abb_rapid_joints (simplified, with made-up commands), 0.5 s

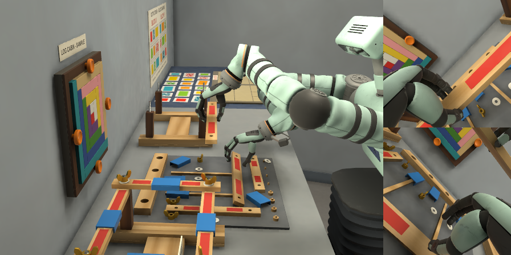R joints 107 33 -81 113 77 -117 142, 536 40 73, 30 0 -95, 95 1 30, 38, tips 13 14 105, 17 65 105, 4 65 105. L joints 118 52 -70 90 108 -105 99, 616 78 224, 0 0 -100, -100 -2 0, 25, tips 13 -20 104, 17 -57 105, 3 -57 105. Torso joints 135. Base. Camera 577 1298 625, 7 -94 -33, -100 -8 0
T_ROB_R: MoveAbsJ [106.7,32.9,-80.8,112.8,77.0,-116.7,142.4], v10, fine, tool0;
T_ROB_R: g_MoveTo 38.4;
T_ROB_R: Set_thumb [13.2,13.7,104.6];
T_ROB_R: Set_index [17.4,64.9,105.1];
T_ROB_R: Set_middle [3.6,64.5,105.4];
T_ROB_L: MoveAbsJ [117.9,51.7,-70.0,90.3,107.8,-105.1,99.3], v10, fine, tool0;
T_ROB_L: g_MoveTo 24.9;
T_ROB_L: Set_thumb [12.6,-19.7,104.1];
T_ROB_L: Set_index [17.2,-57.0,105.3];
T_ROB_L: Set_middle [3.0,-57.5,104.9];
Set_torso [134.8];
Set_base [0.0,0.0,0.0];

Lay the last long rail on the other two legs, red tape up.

T_ROB_R: MoveAbsJ [102.2,31.0,-83.5,110.9,70.8,-114.2,142.2], v100, fine, tool0;
T_ROB_R: g_MoveTo 38.3;
T_ROB_R: Set_thumb [13.1,13.9,104.6];
T_ROB_R: Set_index [17.4,64.4,105.1];
T_ROB_R: Set_middle [3.6,64.7,105.4];
T_ROB_L: g_MoveTo 10.5;
T_ROB_L: Set_thumb [13.8,-35.8,100.0];
T_ROB_L: Set_index [16.9,-45.3,102.1];
T_ROB_L: Set_middle [3.3,-51.4,102.9];
Set_base [0.1,0.0,0.0];
